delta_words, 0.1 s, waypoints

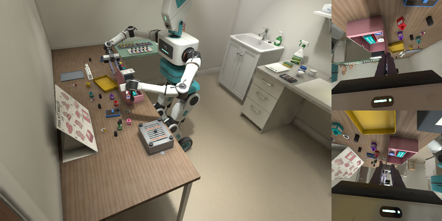R -360 794 1407, 37 56 -74, 89 0 45, 30. L -259 798 1210, -37 55 75, -90 0 -44, 6. Base. Camera 953, 3 64 77, 100 -5 0

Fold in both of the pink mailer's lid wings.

R left 25 up 1 away 36 tipaway 0 L down 3 near 1 tipnear 1 close 6 B500500500
